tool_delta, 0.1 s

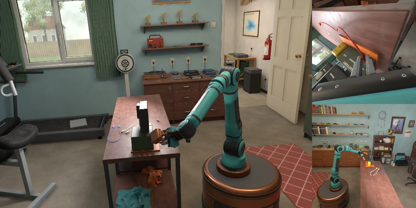R 8 679 1341, -56 59 58, 2 71 -70, 12. Base. Camera 734, -2 31 95, 100 5 0

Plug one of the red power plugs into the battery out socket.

R500500502500500500489 B500500500
